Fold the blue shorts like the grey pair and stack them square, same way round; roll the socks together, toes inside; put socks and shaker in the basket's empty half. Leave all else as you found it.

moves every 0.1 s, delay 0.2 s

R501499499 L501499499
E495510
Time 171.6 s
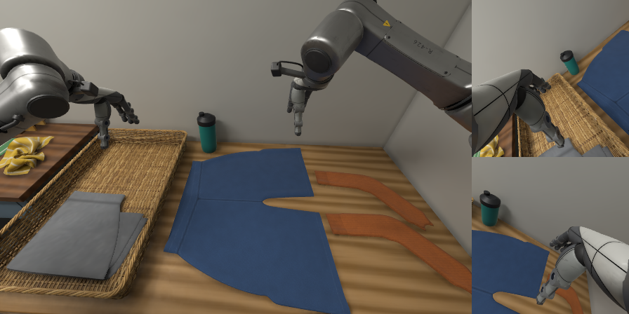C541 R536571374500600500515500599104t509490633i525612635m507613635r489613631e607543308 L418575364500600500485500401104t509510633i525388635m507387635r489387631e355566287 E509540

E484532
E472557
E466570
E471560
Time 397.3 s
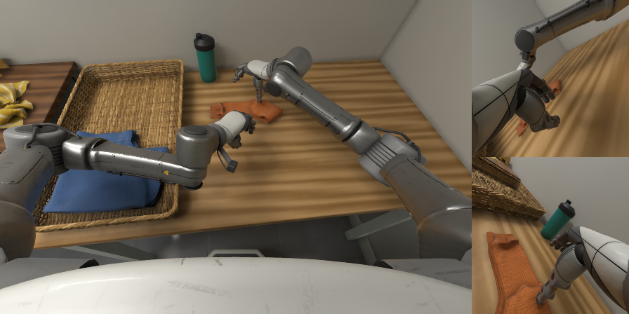C559 R506627402483597517432476569104t509490633i525612635m507613635r488613632e589601311 L502626346521593531448538424038t514477634i525423635m507422635r489422632e389591309 E500558

R515499483495495495500
R517499483495495495500
R517500484495496495500
R515504484496496495500
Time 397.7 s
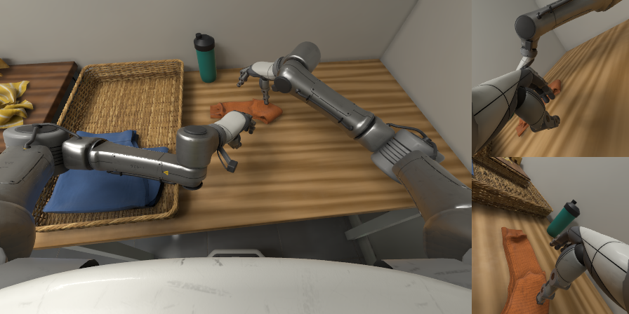C559 R512626395488599510426484565104t509490633i525612635m507613635r488613632e596597310 L502626346521593531448538423038t514477634i525423635m507422635r489422632e389591308 E500558

R512509485496497495500
R511514487495498495500
R507516492496498496500
R503516496497498497500
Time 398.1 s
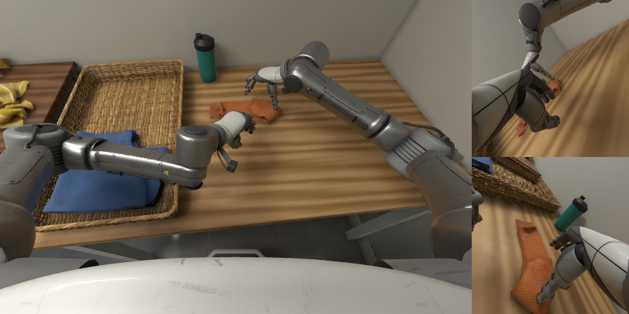C559 R519629389495600504422494562104t509490633i525612635m507613635r488613632e600595309 L501626346521593531448538424038t514477634i525423635m507422635r489422632e389591309 E500558

R500515498498499498500
R499512499
R499507499500500499500
hold
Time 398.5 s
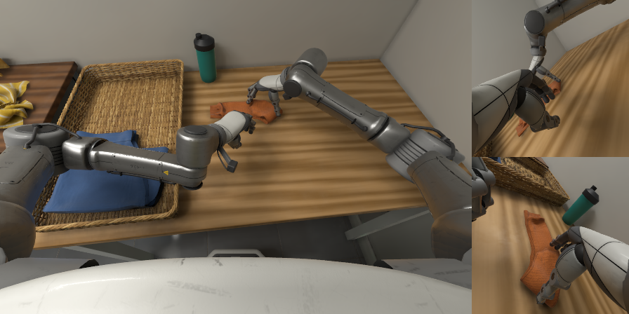C559 R520636387499600500420499561104t509490633i525612635m507613635r488613632e599596308 L502626346521593531448537423038t514477634i525423635m507422635r489422632e389591309 E500558

hold
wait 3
R501499498t500503501i500499501m500498500r501499500
R503499497t501507501i500495501m500495500r501495500
R503499497t502510501i500492501m500491500r500492500
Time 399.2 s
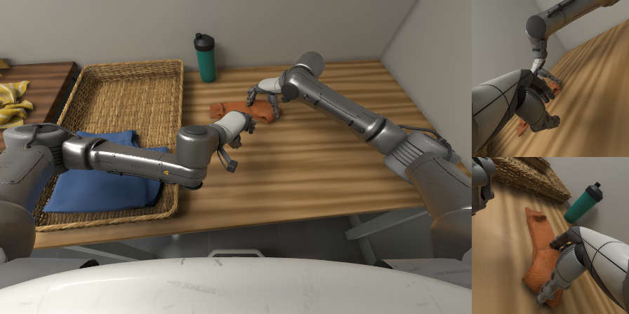C559 R520638387500600500420500561104t509490633i525612635m507613635r488613632e599596308 L502626346521593531448538423038t514477634i525423635m507422635r489422632e389591309 E500558

R502499497t502511500i500490500m500490500r500490500
R502499497t502509500i500490500m500489500r500489500
R502498497t501509500i500491500m500489500r500489500
R503498497t501504500i500491500m500490500r500490500
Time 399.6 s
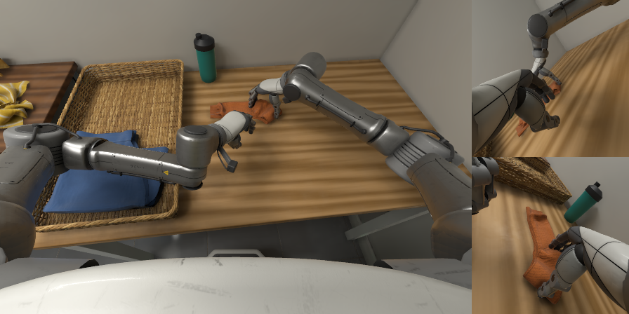C559 R521638387500600500420500561084t511502634i525601636m507603635r489603631e600597307 L502626346521593531448538424038t514477634i525423635m507422635r489422632e389591309 E500558

R503499497t501504500i500497500m500495500r500496500
R503500497i500498500m500497500r500497500
R502499497t500499500i500501500m499500500
R502499497t500505500i500497500m500498500r500495500
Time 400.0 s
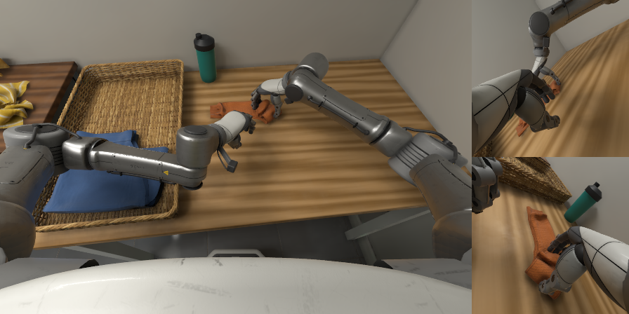C559 R523638386500600500420500561069t512508634i525593636m507592635r489593631e602597306 L501626346521593531448538423038t514477634i525423635m507422635r489422632e389591309 E500558

R503499497t500512499i500493499m500496499r500495500
R503499497t501517499i499490499m500494499
R502499497t501515498i499490499m500492499r500495500
R501499497t500508499i500492500m500492500r500493500
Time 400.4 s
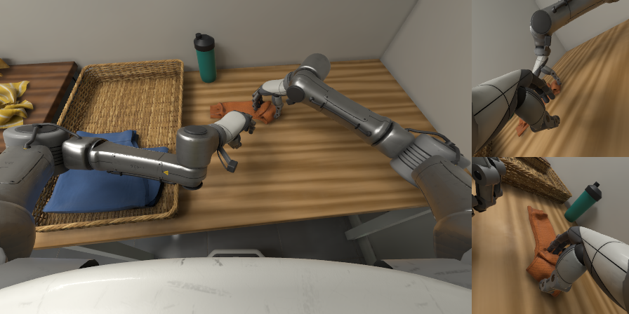C559 R524638385500600500420500561057t513515634i525589635m507589635r489588631e603597306 L502626346521593531448538423038t514477634i525423635m507422635r489422632e389591309 E500558

Rt499503500m500493500r500491500
Rt499499500m500495500r500492500
Ri500498500m500496500r500493500
Rt499499500r500495500
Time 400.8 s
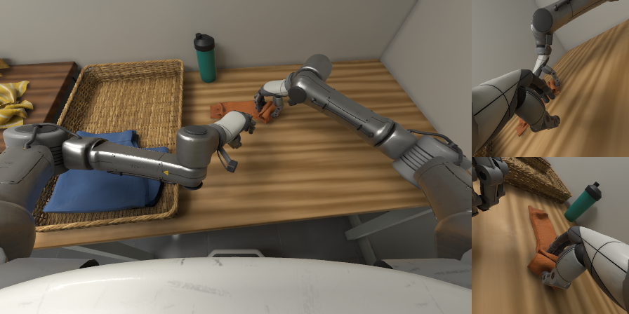C559 R524638384500600500420500561038t515525633i525579635m507580635r489580632e603597305 L501626346521593531448538423038t514477634i525423635m507422635r489422632e389591309 E500558

Rt499499501
Rr500498500
Rm500499500r500498500
Ri500499500
Rt500502499i500498500m500498500r500498500
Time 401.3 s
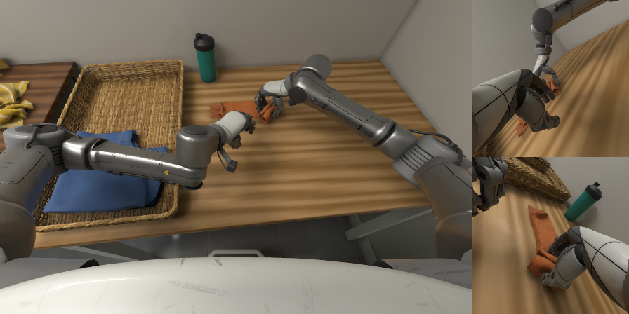C559 R524638384500600500420500561038t514523634i524577635m506577635r489573632e603597305 L502626346521593531448538423038t514477634i525423635m507422635r489422632e389591309 E500558

R501499499t500508498i500495499m500496500
Rt501514497i500492498m500495499
R501499498t501515497i499492498m500495499r500499500
R501499497t500512498i499493499m500495499r500498500
Rt500507499i500495500m500496500r500497500
R501499498t499505499i500495500m500496500r500496500
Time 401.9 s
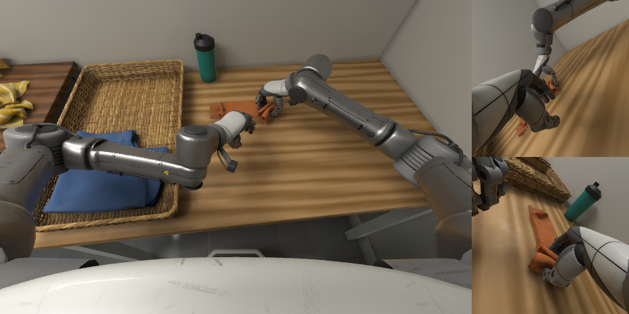C559 R525637384500600500420500561017t517537631i524569633m506571634r489571632e604597305 L502626346521593531448538423038t514477634i525423635m507422635r489422632e389591309 E500558

R502499498500501499500t499505499i500495500m500496500r500496500
Rt499506498i500495499m500495499r500496500
R500500498500500500500t500507499i500495499r500496500
Rt499505499m500497500
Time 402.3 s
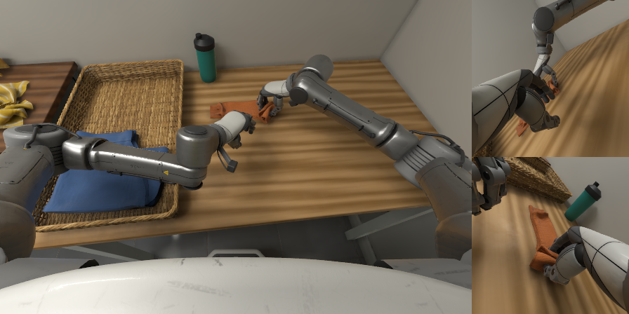C559 R525637384500600500421500561010t517540631i524566634m507567634r489567632e604597305 L502626346521593531448538423038t514477634i525423635m507422635r489422632e389591309 E500558

R500499499t499501500i500498500r500497500
Rt499499500r500497500
Rt499498501i500499500m500498500
Rt499498501i500500501m500499500
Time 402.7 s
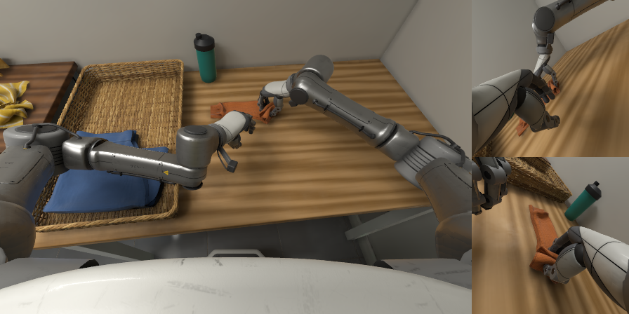C559 R525638383500600500421500561010t517538632i525565634m507565634r489563632e604597304 L501626346521593531448538423038t514477634i525423635m507422635r489422632e389591309 E500558

Rt499498501
Rr500498499
Rm500499500
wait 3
Rt500499500r500499500
hold
R499499500499500498500
R499498500497499496500
R498497501496499494500
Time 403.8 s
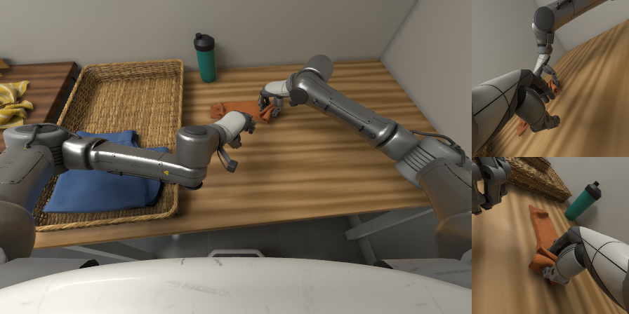C559 R525638383500600500421500561014t516534634i525565635m507564635r489560631e604596305 L502626346521593531448538424038t514477634i525423635m507422635r489422632e389591309 E500558

R497496501495499493500
R496496501494499492500
R496496501493499491500
R496496502493498490500
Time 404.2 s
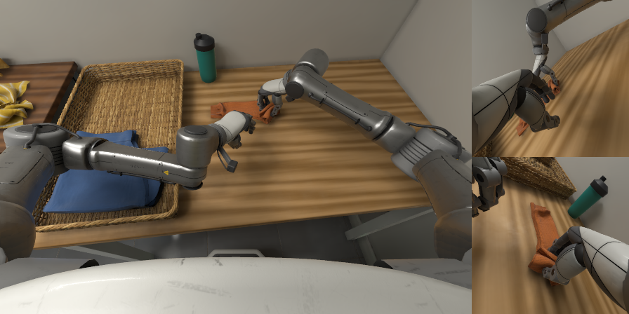C559 R525637384509599493420511559014t516534634i525565635m507564635r489560631e600592311 L501626346521593531448537423038t514477634i525423635m507422635r489422632e389591309 E500558

R495496502493498490500
R494496503493498489500
R493497503492498489500
R493497503492498489500
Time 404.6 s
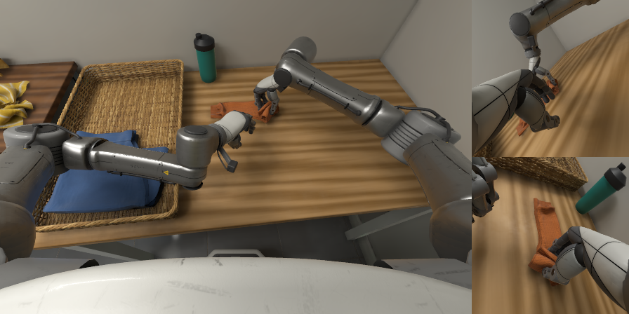C559 R524636384524596484422529555014t516534634i525565635m507564635r489560631e592586319 L502626346521593531448537423038t514477634i525423635m507422635r489422632e389591309 E500558

R493497503492498489500
R493497503493498488500
R492497503493498488500
R492498503493497489500
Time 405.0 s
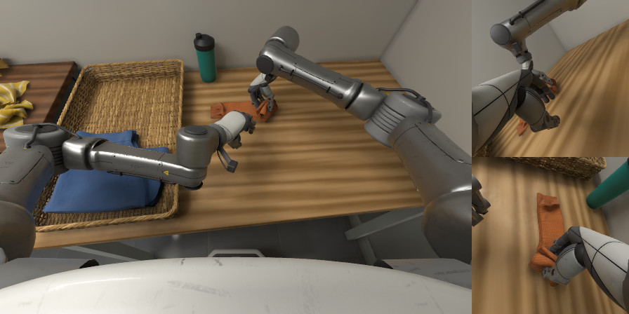C559 R522635386539588473427548548014t516534634i525565635m507564635r489560631e580580326 L502626346521593531448538423038t514477634i525423635m507422635r489422632e389591308 E500558

R492498503494497489500
R492498503494498489500
R492498502494498490500
R493498502495498491500
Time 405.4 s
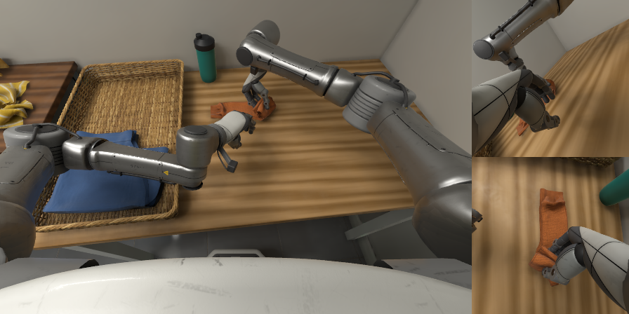C559 R519634387554577467434564540014t516534634i525565635m507564635r489560631e565575331 L502626346521593531448538423038t514477634i525423635m507422635r489422632e389591308 E500558

R494499502496498491500
R494499502496498492500
R495499501497498494500
R497499500498499496500
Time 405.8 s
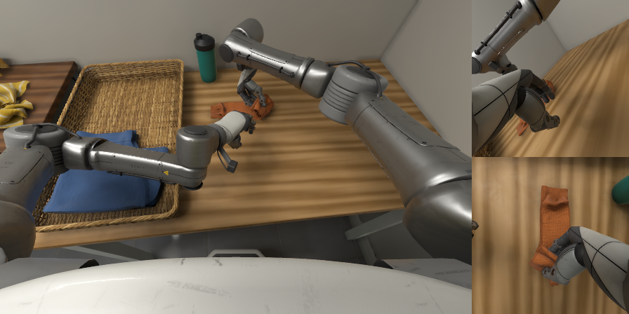C559 R517633388565566462443575533014t516534634i525565635m507564635r489560631e550571333 L502626346521593531448538423038t514477634i525423635m507422635r489422632e389591308 E500558

hold
hold
hold
hold
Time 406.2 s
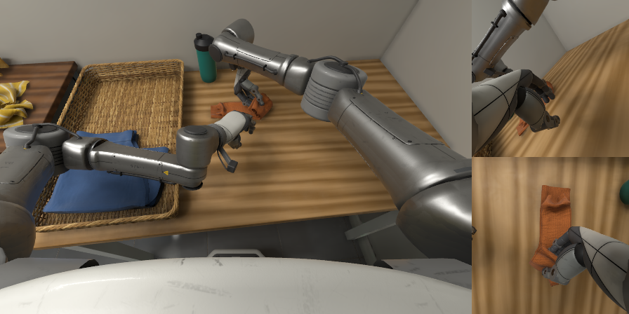C559 R515633389569561461446579530014t516534634i525565635m507564635r489560631e545570332 L502626346521593531448538423038t514477634i525423635m507422635r489422632e389591308 E500558

hold
R501499498
R502499497
hold
hold
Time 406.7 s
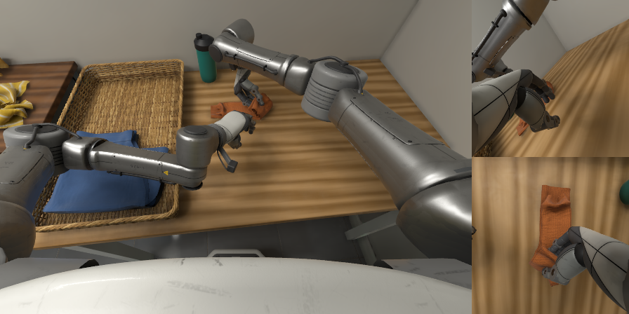C559 R515633389569562461446579530014t516534634i525565635m507564635r489560631e546570332 L502626346521593531448538423038t514477634i525423635m507422635r489422632e389591308 E500558

R501499498
hold
R501499498500499501500t500499500i500501500m500501500r500501500 L499499499500499500500
R499498499502499504500t499492501i501510501m500510502r499511502 L494499500500497501500
R498497499504499507500t497481501i500522501m500518501r500526501 L489498501499496501500e495494500
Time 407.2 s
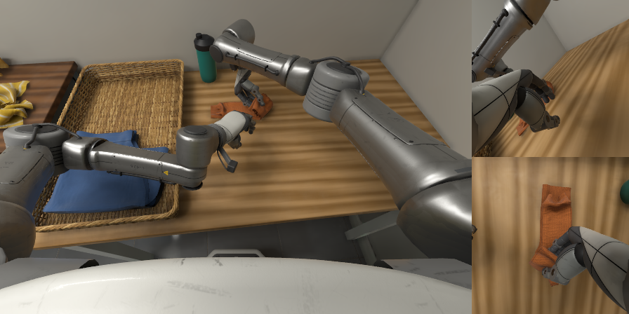C559 R516633389569562462446579530014t516534634i525565635m507564635r489560631e547570332 L502626346521593531448538423038t514477634i525423635m507422635r489422632e389591308 E500558

R498497499505498508500t496476500i500526500m500521501r500529500 L488497501499495501500
R498498499505498509500m500521499 L488497500499494501500
R498498499504498509500i500509499r500512499 L488497500499494501500
R497498499504498509500i500505499 L488497501499494501500
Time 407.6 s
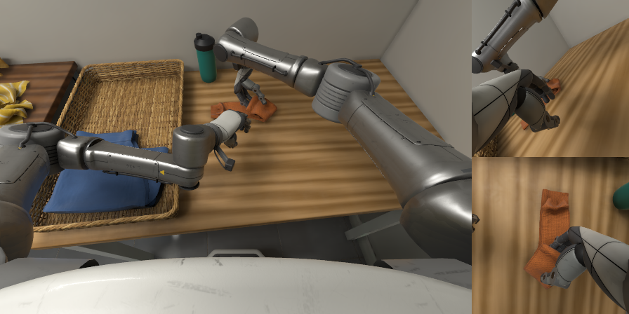C559 R514633389563570467438571533055t513514635i525588636m507583636r489586632e555572332 L497626347518593531452536420038t514477634i525423635m507422635r489422632e387590307 E500558

R497499499504498508500m500504500 L488498502499495501500
R497499499504498508500i500503500m500503500 L489498502498495501500
R497498499504497509500 L489497502498494501500
R497499499504497509500i500501500m500501500 L489497501498494501500
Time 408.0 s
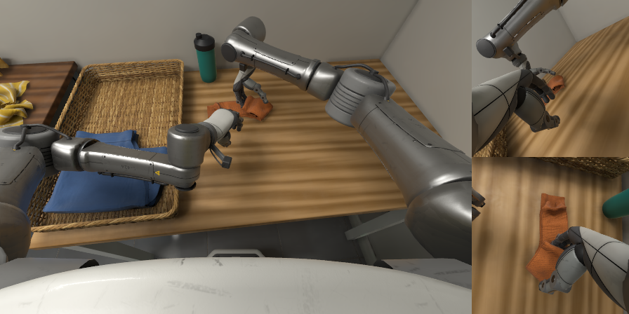C559 R512633390555579473429561535069t512508634i525594635m507593635r489594632e563574331 L491625347515594531459534416038t514477634i525423635m507422635r489422632e385589306 E500558

R496499499504498509500i500499500m500499500 L490498501499495501500e497494501
R496498499504498509500 L490498502499495501500e497493502
R496498500504498508500i500499500e510503497 L489497502498494502500e498495501
R495499500504497508500 L489497502498494501500e497497500
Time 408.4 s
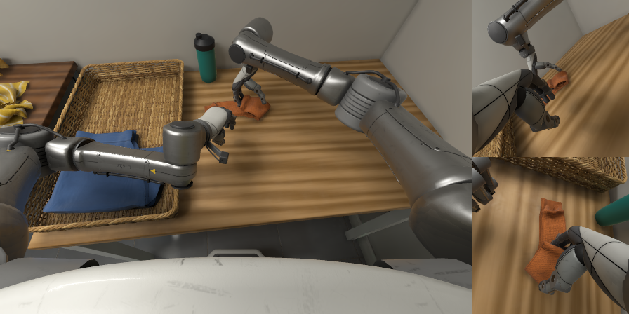C559 R510633390545587480420549535071t512508634i525595635m507594635r489594632e569578329 L487624348512595529465532412038t514477634i525423635m507422635r489422632e383587306 E500558

R495499500503497509500 L488497502498495501500e496496499
R494498500503498509500 L488498502499495501500
R493497500503498509500 L488497503499494501500
R494499500504498509500 L487498502498494501500
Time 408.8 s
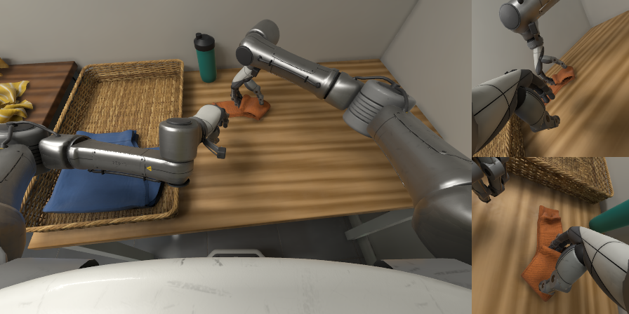C559 R507633391534593486414537534070t512508634i525594635m507594635r489594632e573580328 L481623350508596527472528408038t514477634i525423635m507422635r489422632e381586305 E500558

R494499500504497509500 L487498502498495501500
R494499500503498508500 L489498501499495500500
L493499500
hold
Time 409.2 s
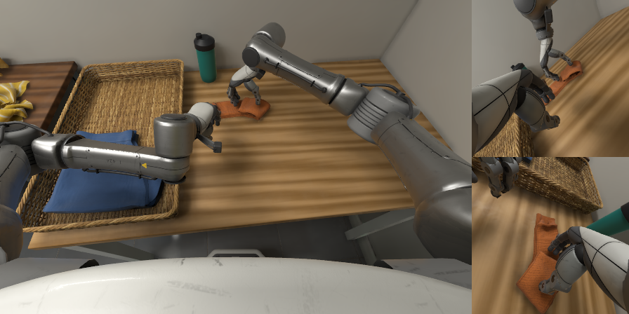C559 R504633391523597492408524532070t512508634i525594635m507594635r489594632e576583326 L476623351505597525479526406038t514477634i525423635m507422635r489422632e379586304 E500558

hold
hold
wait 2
L501499500
hold
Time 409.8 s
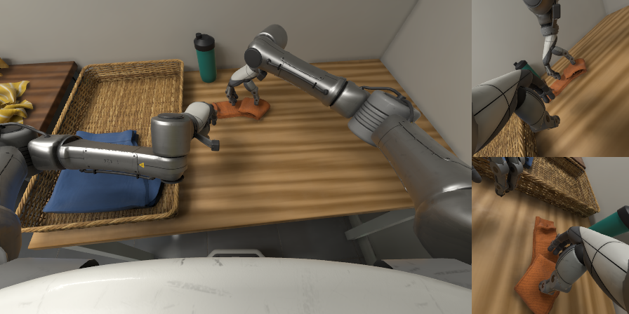C559 R503633392520598493408521532070t512508634i525594635m507594635r489594632e576583326 L474623351505597525481526405038t514477634i525423635m507422635r489422632e379586304 E500558

hold
R501497499501500502500t500499500i500501500m500501500r500501500
R501495498501500503500t499496500i500504500m500504500r500504500
R503494498502501504500t499493500i500508500m500508500r500508500
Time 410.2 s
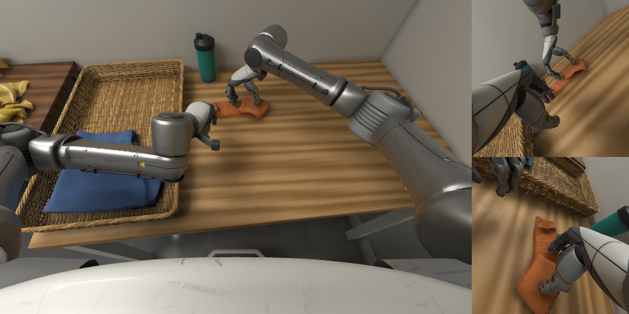C559 R503632392519598493408520533070t512508634i525594635m507594635r489594632e577583325 L474623351505597525481526405038t514477634i525423635m507422635r489422632e379586304 E500558

R504494497502501505500t498490500i500510500m500510500r500510500
R506494497502501505500m500508500r500508500
R506494497502501505500i500504500
R507496497502502506500
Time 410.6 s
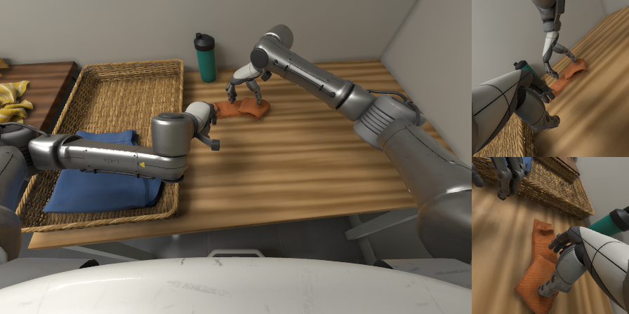C559 R504630391513599496407514534090t510498634i525604635m507604635r489605632e581585323 L474623351505597525481526405038t514477634i525423635m507422635r489422632e379586304 E500558

R508498496502502506500
R512499495502502506500
R514500495502502506500
R514501495503502506500
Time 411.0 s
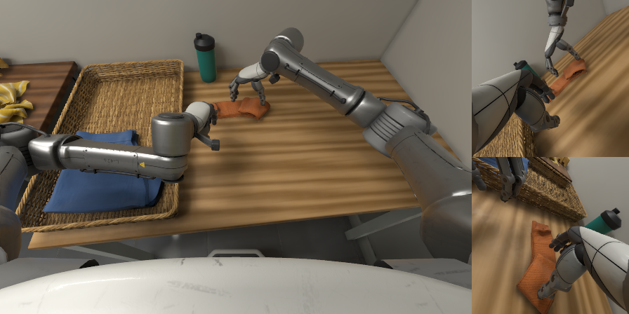C559 R507629390504600498407505537093t510497634i525606635m507606635r489606632e588588319 L474623351505597525481526405038t514477634i525423635m507422635r489422632e379586304 E500558

R512502495503501506500
R508504497502501504500
R502508498
R500511499500500501500
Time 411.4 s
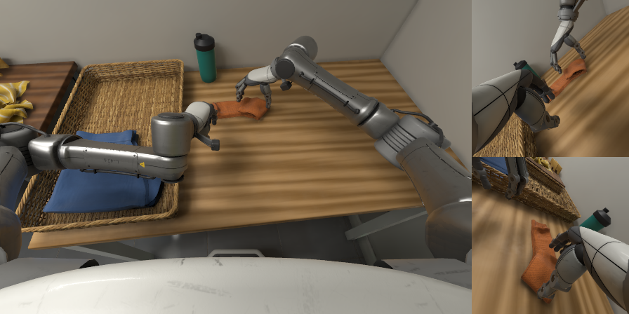C559 R512631389496600502408496539093t510497634i525606635m507606635r489606632e594592314 L474623351505597525481526405038t514477634i525423635m507422635r489422632e379586304 E500558

R500514499500500501500 L500500499
R500515499
R500513499501500501500
R500507498
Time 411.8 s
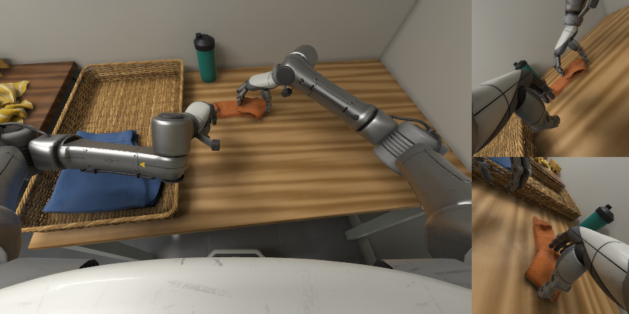C559 R512636389495600502408495539093t510497634i525606635m507606635r489606632e593595313 L474623351505597525481526405038t514477634i525423635m507422635r489422632e379586304 E500558

R500502498
hold
hold
hold
hold
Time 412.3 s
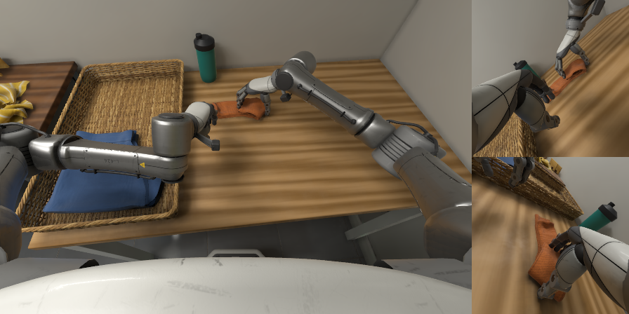C559 R512639389494600503408494539093t510497634i525606635m507606635r489606632e593596312 L474623351505597525481526405038t514477634i525423635m507422635r489422632e379586304 E500558

R500499500
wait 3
R501499498t500502500i500496500m500497500r500498500
R503499498t501506500i500493500m500493500r500494500
R504499498500500501500t501509500i500490500m500490500r500491500
R503499498t502510500i500489500m500489500r500489500
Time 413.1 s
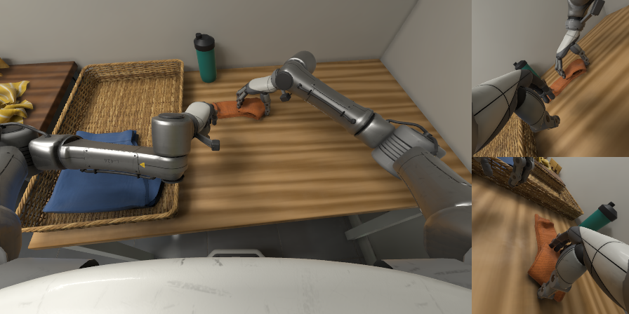C559 R512639389494600503408494539090t510498634i525603635m507604635r489605632e593596312 L474623351505597525481526405038t514477634i525423635m507422635r489422632e379586304 E500558

R503499498t502510500i500489500m500489500r500489500
R503499498t502510500i500489500m500489500r500489500
R503499498t502510500i500489500m500489500r500489500
R503499498t502510500i500489500m500489500r500489500
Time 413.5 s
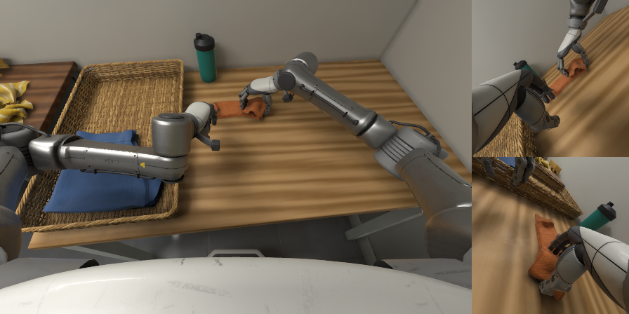C559 R513639388493600503408493539064t512510634i525590635m507591635r489592632e595597311 L474623351505597525481526405038t514477634i525423635m507422635r489422632e379586304 E500558

R503499498500501501500t502509500i500495500m500493500r500490500
R503499498t501508500i500495500m500495500r500495500
R503499498501500501500t500503500i500497500m500496500r500496500
R503499498t500503500
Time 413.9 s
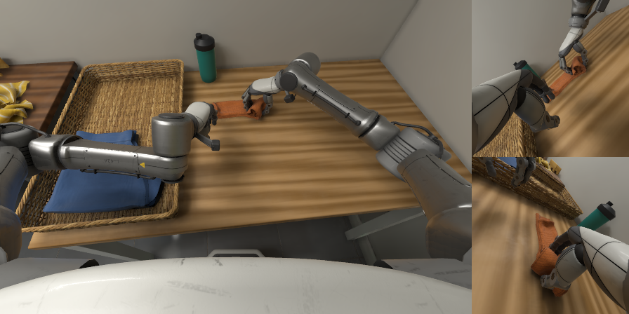C559 R514639388493600503409492540042t514521634i525579635m507579635r489579632e596597310 L474623351505597525481526405038t514477634i525423635m507422635r489422632e379586304 E500558

R503499498500500501500t500503500i500498500r500496500
R502499498500500501500t501511498i499494499m500497499r500494500
R502499498501500501500t501517496i499490498m500495498
R502499498501500501500t501513497m500495499r500495500
